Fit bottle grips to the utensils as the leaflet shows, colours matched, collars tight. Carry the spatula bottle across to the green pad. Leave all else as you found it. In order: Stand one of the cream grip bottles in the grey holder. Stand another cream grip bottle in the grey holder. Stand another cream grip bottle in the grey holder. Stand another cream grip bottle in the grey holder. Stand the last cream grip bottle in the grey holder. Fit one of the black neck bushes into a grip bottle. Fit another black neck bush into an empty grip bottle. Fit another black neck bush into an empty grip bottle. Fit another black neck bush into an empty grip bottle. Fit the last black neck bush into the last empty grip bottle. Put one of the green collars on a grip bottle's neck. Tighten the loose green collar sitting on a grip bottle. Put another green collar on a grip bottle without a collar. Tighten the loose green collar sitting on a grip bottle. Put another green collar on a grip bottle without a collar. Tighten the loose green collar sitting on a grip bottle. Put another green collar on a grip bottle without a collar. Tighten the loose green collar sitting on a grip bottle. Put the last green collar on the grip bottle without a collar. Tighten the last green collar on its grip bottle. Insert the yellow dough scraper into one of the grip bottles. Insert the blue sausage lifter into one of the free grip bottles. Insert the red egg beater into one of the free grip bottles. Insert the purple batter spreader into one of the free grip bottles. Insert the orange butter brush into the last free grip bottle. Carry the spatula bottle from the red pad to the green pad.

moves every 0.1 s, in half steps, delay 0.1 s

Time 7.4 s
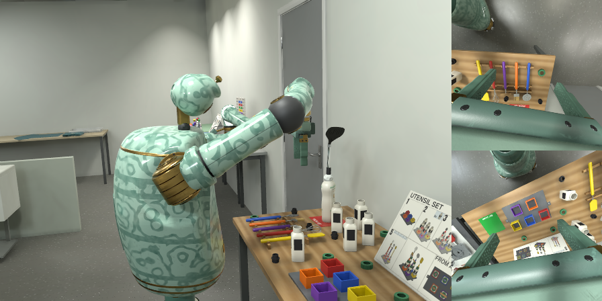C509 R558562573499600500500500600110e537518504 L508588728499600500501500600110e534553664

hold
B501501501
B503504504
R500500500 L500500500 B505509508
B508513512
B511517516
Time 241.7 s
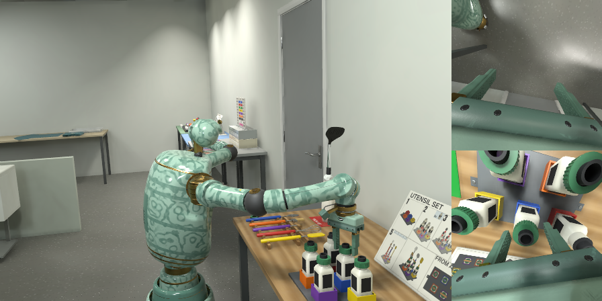C509 R594639570500600500442500581062e524597585 L458634876499600500484500599110e505595824

R497448504500498500500
R493432520500496500500
R486432537500492500500e488462495
R477444566500486500500e478468485
R469458588500480500500e470480480
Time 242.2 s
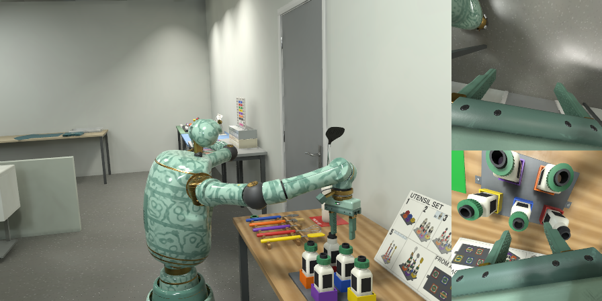C509 R591623581501600499436501576062e522590584 L458634876499600500484500599110e505595824

R464474603501478502500e478496485
R462486608501478502500
R463498610503478501500
R462504613503476501500
R462508613501476502500
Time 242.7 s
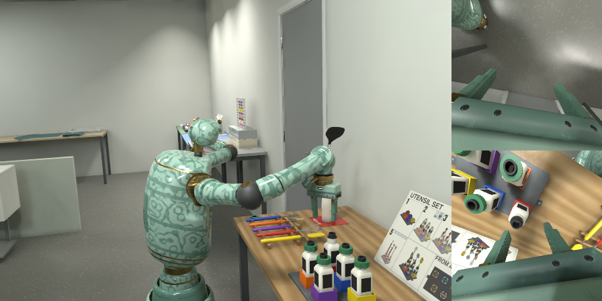C509 R581621609501600499421501561062e518591581 L458634876499600500484500599110e505595824

R462512613501476502500
R463516610503476501500
R463518610503478501500
R463520610503478501500
R461522611501476502500
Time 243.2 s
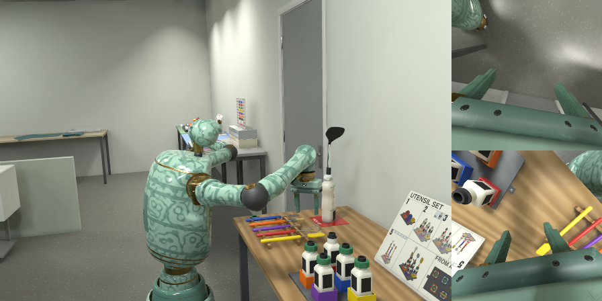C509 R571626637501600499410501544062e524593586 L458634876499600500484500599110e505595824

R463524610501476502500
R463524610503478501500
R464526612503478501500
R462528613503476501500
R463528610503476501500e551512567
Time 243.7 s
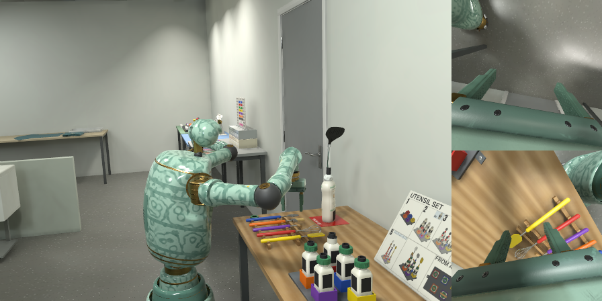C509 R563632663501600499404501527062e537596598 L458634876499600500484500599110e505595824

R463528610501476502500
R463528610501476502500
R463528610503478501500
R463530610503478501500
R462530608503476501500
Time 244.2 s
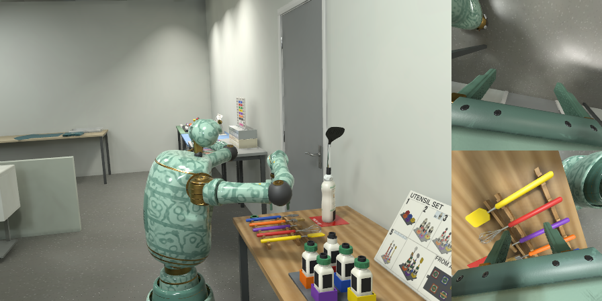C509 R554639691501600499400501506062e549600621 L458634876499600500484500599110e505595824

R461530611503476501500
R463530610503478501500
R462532608503478501500
R462532608502476499500
R463532610502476499500
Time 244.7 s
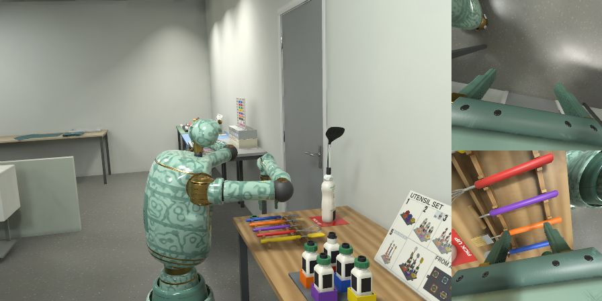C509 R543648721501600499401500483062e553604648 L458634876499600500484500599110e505595824

R463534610503476501500
R462536608503476501500
R463538606503478501500
R465540602502478499500
R468540594502480499500
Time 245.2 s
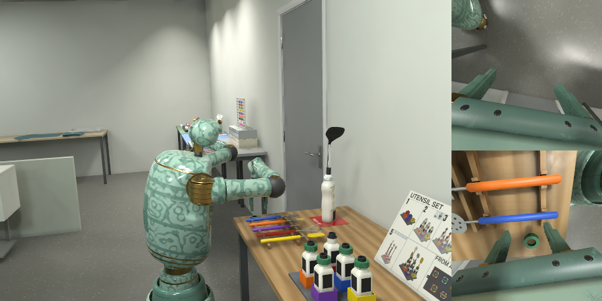C509 R535657746500600499406500465062e547607675 L458634876499600500484500599110e505595824

R474538572503484501500
R482534549503488501500
R491522525
hold
R498500501502498499500
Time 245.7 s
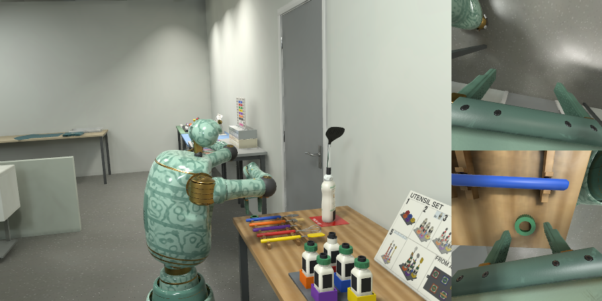C509 R531664757500600499410500457062e542611686 L458634876499600500484500599110e505595824

hold
hold
R503512501
R504526500
R504534500
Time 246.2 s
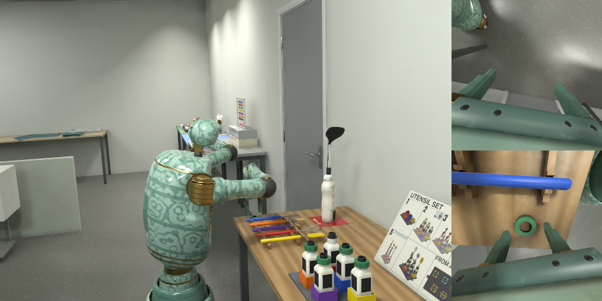C509 R532666757500600500410500456062e541612685 L458634876499600500484500599110e505595824

R503534501
R500524500
R497512499500500500460
R499502498500500500460
R500498500500500500460
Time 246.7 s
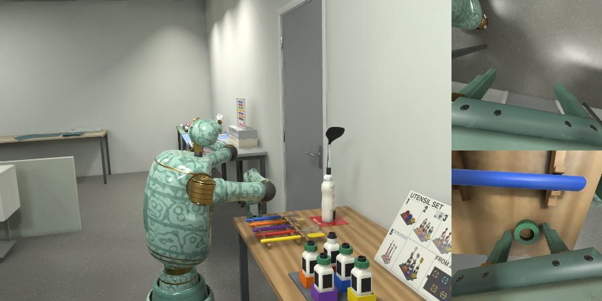C509 R532672757500600500410500456042e541615685 L458634876499600500484500599110e505595824

R500496500500500500490
R498498501500500500490
R499498498500500500490
hold
hold
hold
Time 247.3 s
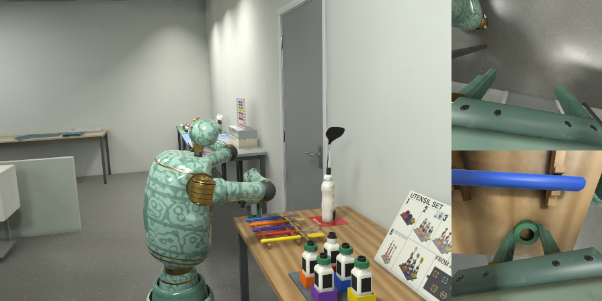C509 R532671757500600500410500456042e541615685 L458634876499600500484500599110e505595824

R499476498
R501452493500498500500
R508436473501490502500
R516434450503482501500
R523440430501472502500e534468430
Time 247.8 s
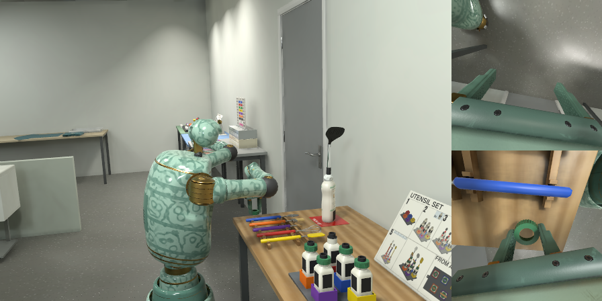C509 R534660752500600501413501450042e545608680 L458634876499600500484500599110e505595824

R526450419501464502500
R527458414501460502500
R530464410501460502500
R531466407499460503500
R531470407499460503500
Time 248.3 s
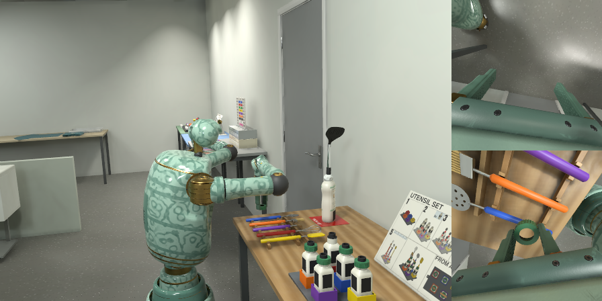C509 R542649730498600503435501424042e552601657 L458634876499600500484500599110e505595824

R529472408499460503500
R529474408499458503500
R530474406500458504500
R531476405500460504500
R531478405499460503500
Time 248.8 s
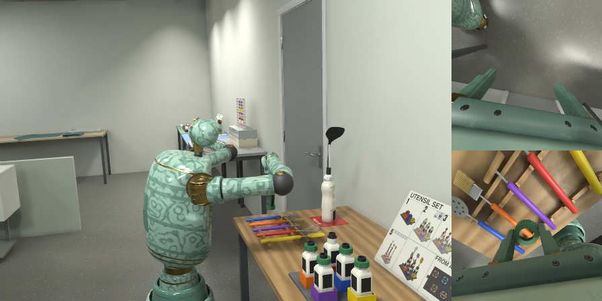C509 R551641703494600503470501405042e551594632 L458634876499600500484500599110e505595824

R530480406499460503500
R530480406499460503500
R531480405499460503500
R530480403499460503500
R530482403497460504500
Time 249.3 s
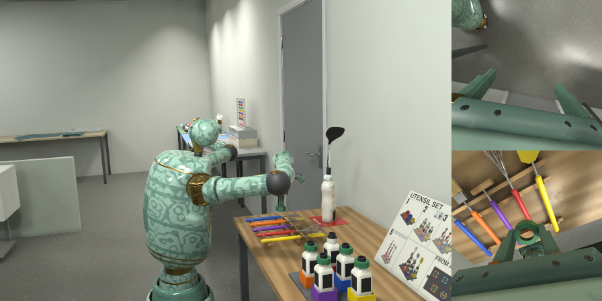C509 R558637681492600501502501400042e544588611 L458634876499600500484500599110e505595824

R531482405497460502500
R533482404498460501500
R531484405498460501500
R530484403497460504500
R532484402497460502500
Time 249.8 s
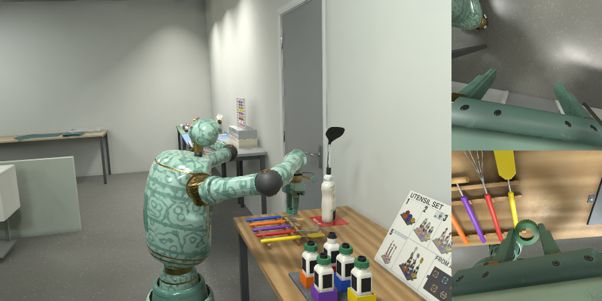C509 R566633656490599497538501407042e533584597 L458634876499600500484500599110e505595824

R533484404497460502500
R533484404497460502500
R532484402497460502500
R532484402497460502500
R532486402497460502500
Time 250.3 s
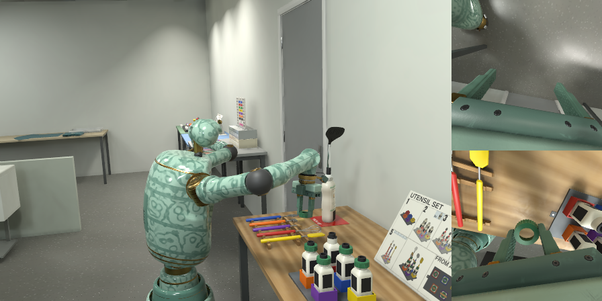C509 R576628629490599492571501429042e525580590 L458634876499600500484500599110e505595824

R532488402496460500500
R534488401496460500500
R535490403496460500500
R535492403494460501500
R530498410494464501500
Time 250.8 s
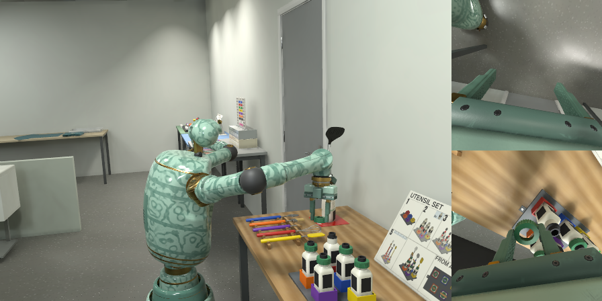C509 R584626607492599487590501456042e521579587 L458634876499600500484500599110e505595824

R525502422496468500500
R518510442497474499500
R514514460497482499500
R507510480497490499500
hold
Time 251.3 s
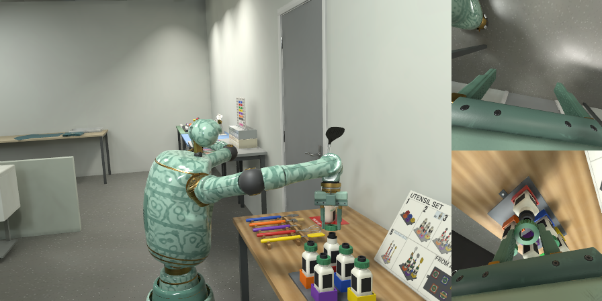C509 R589629593495599484597500475042e521580586 L458634876499600500484500599110e505595824

hold
R500506509499500494500
R503516517499500489500
R503524517500500488500
R501526511501500493500
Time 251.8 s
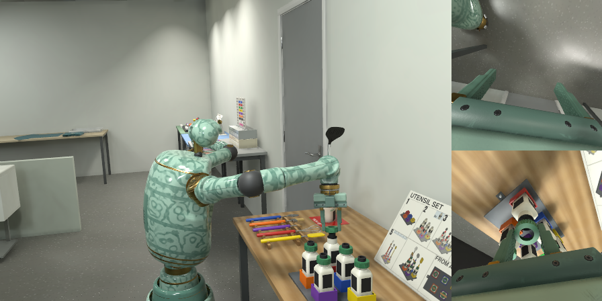C509 R589631596501598483597494475042e519582584 L458634876499600500484500599110e505595824

R500522504
R500512500
R500504496502500499500
R501500493506500499500
R499500494512500500500
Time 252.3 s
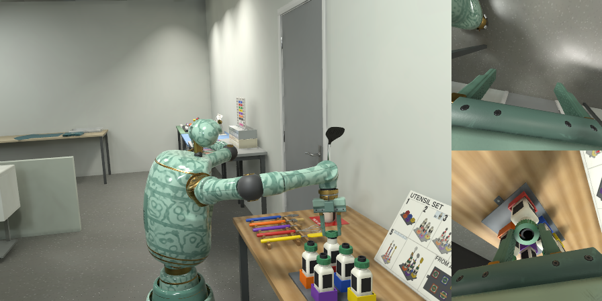C509 R589635596503599485597494475042e519584583 L458634876499600500484500599110e505595824

R499502498517500502500
R500504500518500504500
R499504498518500504500
R500502500521500504500
R498502501524500502500
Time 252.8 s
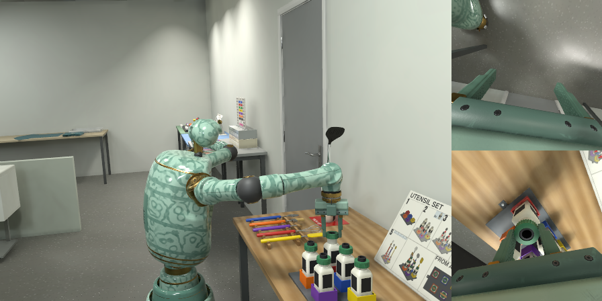C509 R589636595499600501597501475042e518586583 L458634876499600500484500599110e505595824

R497502504517500502500
R497502504
R499502503492500498500
R500502500482500496500
hold
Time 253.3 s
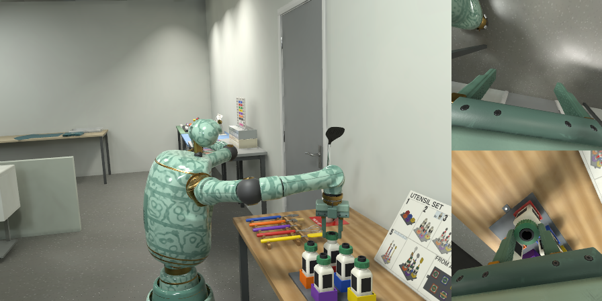C509 R589636596500600501597500475042e518586582 L458634876499600500484500599110e505595824

R500498500496500500500
hold
hold
R497504499500514500500
R497506499500536500500
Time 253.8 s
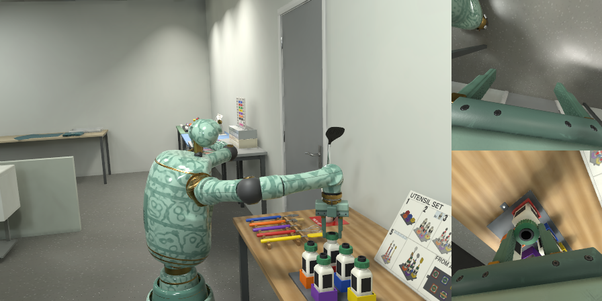C509 R589637596500600500596500471042e518586583 L458634876499600500484500599110e505595824

R499504498500568500500
R500504500500598500500
R500504500500612500500
R500504500500614500500
R499504498500616500500
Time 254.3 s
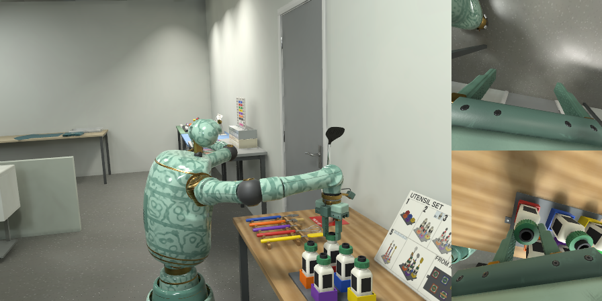C509 R589637596500600500534501406042e519588582 L458634876499600500484500599110e505595824

R499504498500616500500e501504497
R499504498500616500500
R500504500500614500500
R499506498500616500500
R499506498500616500500
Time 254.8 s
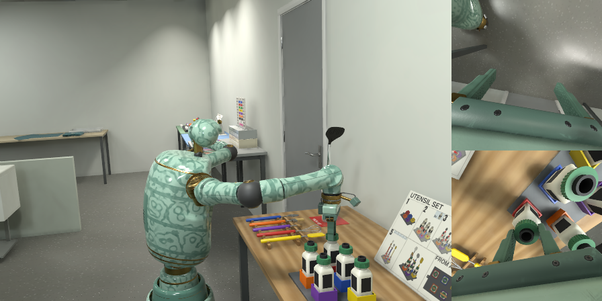C509 R589637596500600500444500417042e519590582 L458634876499600500484500599110e505595824

R499506498500616500500
R499506498501616502500
R499506498501616502500
R499506498500616500500e499502498
R499506498500614500500
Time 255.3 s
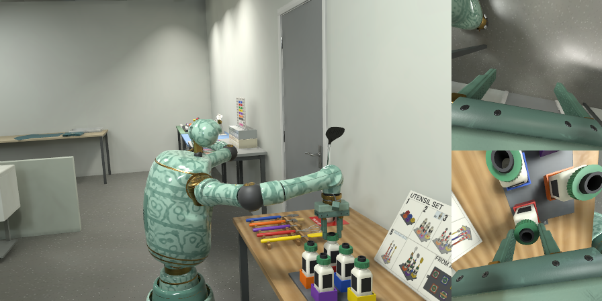C509 R589637596500600500400500507042e519591582 L458634876499600500484500599110e505595824

R499506498501616502500
R499506498503616501500
R497506499502616499500
R497506499500616500500
R497506499501612502500
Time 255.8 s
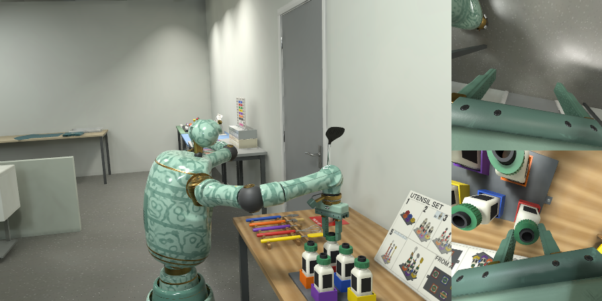C509 R589637596500600499455501590042e519593582 L458634876499600500484500599110e505595824

R499506498503600501500
R499506498503580501511
R497506499501548502500
R498506501500518500500
hold
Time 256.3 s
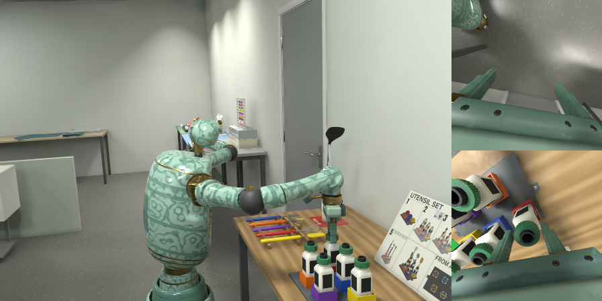C509 R589638596500600500512500599053e519595582 L458634876499600500484500599110e505595824

R498498501502492499500
R500498500500454500500
R499500498500412500500
R500498500500390500500e498486501
R500498500500386500500
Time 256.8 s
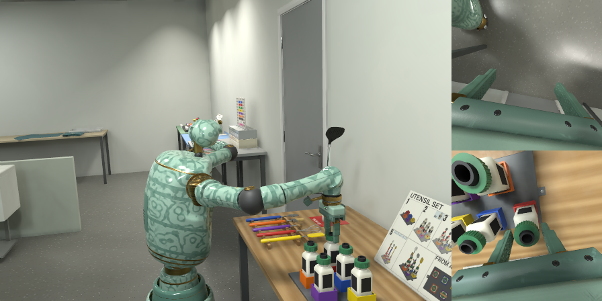C509 R589638596500600500461500592053e519594582 L458634876499600500484500599110e505595824

R500498500500384500500
R497502499498384501500
R499498498499386498500
R499498498499386498500
R500498500500384500500
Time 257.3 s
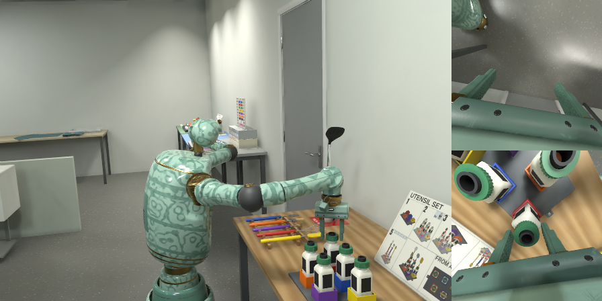C509 R589638596500600500400500502053e519592582 L458634876499600500484500599110e505595824

R498500501500386500500
R498500501500386500500
R497498499499386498500
R500498500499386498500e500488500
R500500500500384500500
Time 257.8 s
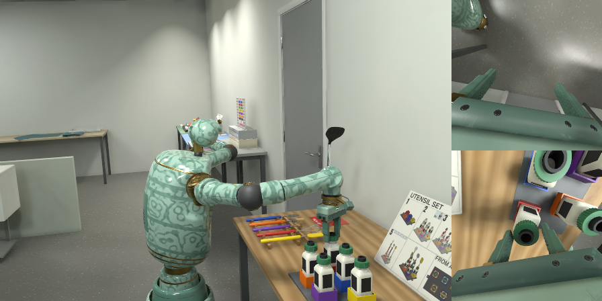C509 R589638596500600500448500414053e518590582 L458634876499600500484500599110e505595824

R500498500500386500500
R499498498499386498500
R499498498499386498500
R497500499498386501500
R500498500498386501500
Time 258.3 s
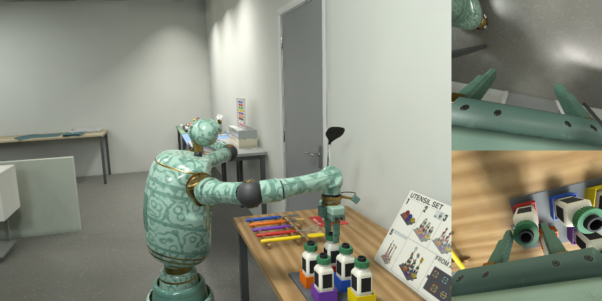C509 R589638596500600500538500407053e518588582 L458634876499600500484500599110e505595824

R500500500500384500500
R500498500500384500500
R498498501500386500500e498488501 Le502500499
R498498501500386500500
R500500500500386500500
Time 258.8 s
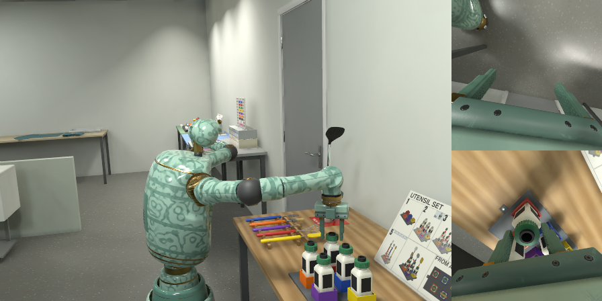C509 R589638596500600500599500486053e518586582 L458634876499600500484500599110e505595824

R499500498500384500500
R497500499500386500500
R498498501500392500500
R500498500498402501460
R500498500500436500460
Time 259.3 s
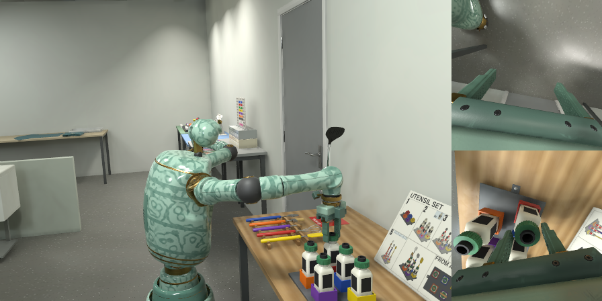C509 R589638596500600500561500579042e518585583 L458634876499600500484500599110e505595824

R499500498500472500460
R499500498500494500490
R500500500500500500490
R500500500500502500490
hold
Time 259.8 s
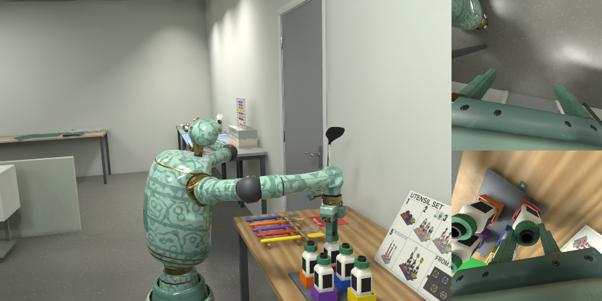C509 R589638596500600500556500583042e518585583 L458634876499600500484500599110e505595824

hold
hold
R497500499500546500500
R497500499500592500500
R499500498500612500500e500502500
R500500500500614500500
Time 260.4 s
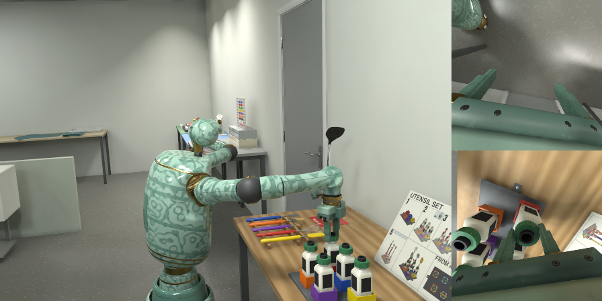C509 R589638596500600500585500552042e518586583 L458634876499600500484500599110e505595824

R500500500500614500500
R497500499500616500500
R497500499501616497500
R499500498500614500500
R500500500500614500500
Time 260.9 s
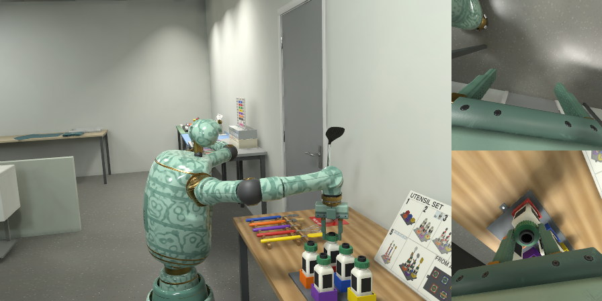C509 R589638596500600500583500444042e518588582 L458634876499600500484500599110e505595824

R500502500500614500500
R497500499500616500500e501502497
R499500498500616500500
R500502500500614500500
R498502501500614500500
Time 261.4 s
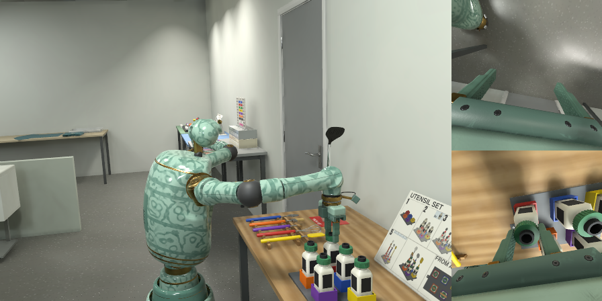C509 R589638596500600500504500400042e519589582 L458634876499600500484500599110e505595824

R497502499500614500500
R499502498500614500500
R499502498500614500500
R500502500500616500500e500502500
R500502500500616500500
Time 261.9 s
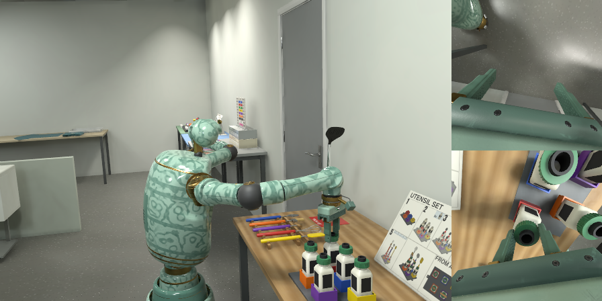C509 R589639596500600500410500456042e519591582 L458634876499600500484500599110e505595824

R497502499500614500500
R497502499500614500500
R499502498500614500500
R500502500500614500500
R500502500500616500500
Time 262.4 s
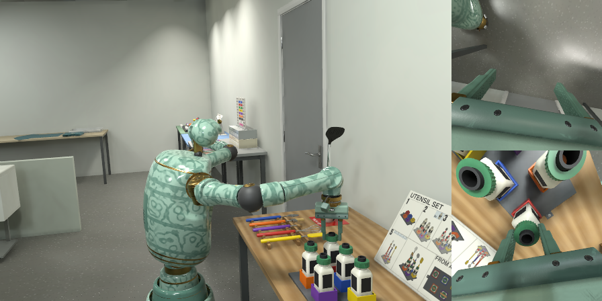C509 R589639596500600500411500546042e519593582 L458634876499600500484500599110e505595824

R500502500500616500500
R499502498502614499500
R499502498502608499500e499502498
R497502499500596500511
R500502500500560500500
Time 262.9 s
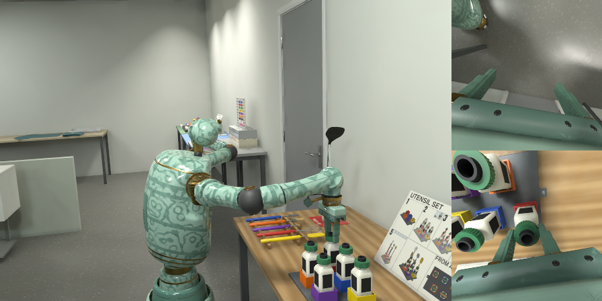C509 R589639596500600500492500600042e519594582 L458634876499600500484500599110e505595824

hold
hold
R498498501500492500500
R498498501500454500500
R498498501500412500500
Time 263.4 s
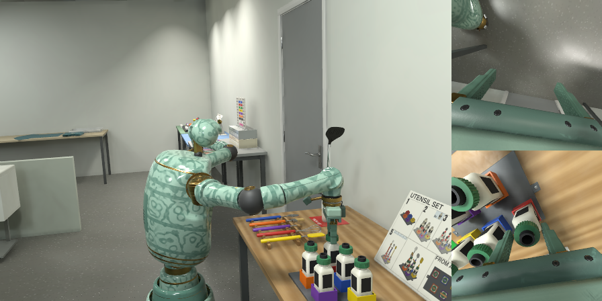C509 R589639596500600500497500600053e519594582 L458634876499600500484500599110e505595824

R500498500500390500500
R499500498500386500500
R499500498500384500500
R498498501499386498500
R498498501499386498500
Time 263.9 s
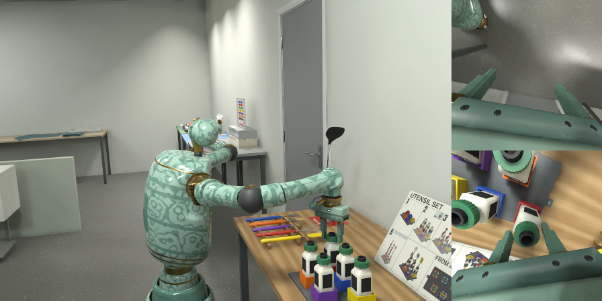C509 R589639596500600500413500549053e519593582 L458634876499600500484500599110e505595824

R500498500500386500500
R499500498498386501500e501486502
R500500500498386501500
R500498500499386498500
R499498498500386500500
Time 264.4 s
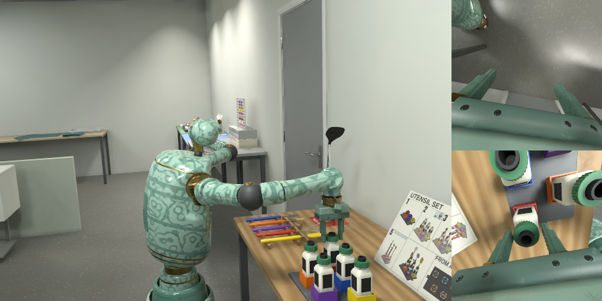C509 R589639596500600500414500450053e519590582 L458634876499600500484500599110e505595824

R499498498500386500500
R498500501500384500500
R498500501500384500500
R499498498500386500500
R499498498500386500500
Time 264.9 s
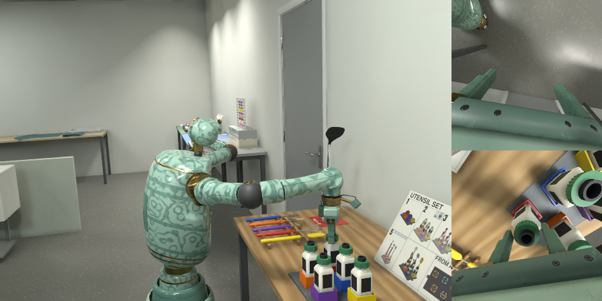C509 R589639596499600500490500401053e519589582 L458634876499600500484500599110e505595824

R498498501500386500500
R498500501500386500500
R500498500499390498500e498488501 Le502500499
R500498500500408500500
R500498500500430500460
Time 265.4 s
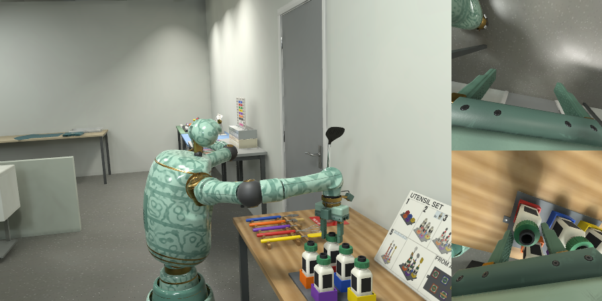C509 R589639596500600500583500444053e518587582 L458634876499600500484500599110e505595824

R500500500500458500460
R497500499500482500460
R497500499500496500490
R499500498500500500490
R499500498500502500490
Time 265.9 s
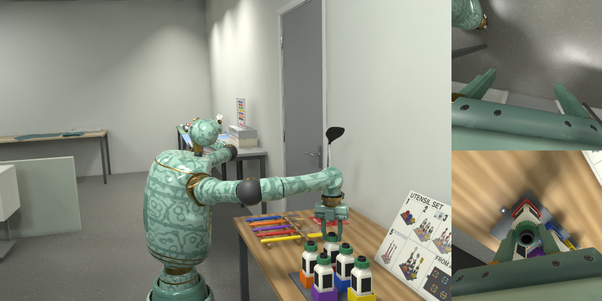C509 R589639596500600500592500462042e518587582 L458634876499600500484500599110e505594824

hold
hold
hold
R500500500500546500500
R500500500500592500500
R498500501500612500500
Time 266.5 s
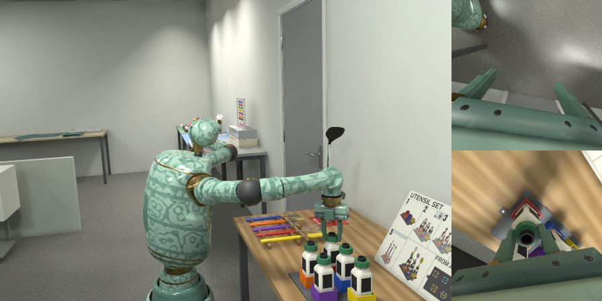C509 R589639596500600500581500442042e518588582 L458634876499600500484500599110e505594824

R497500499502614499500
R497500499502614499500
R499502498501616502500
R500502500501614502500
R498502501500614500500e499500498
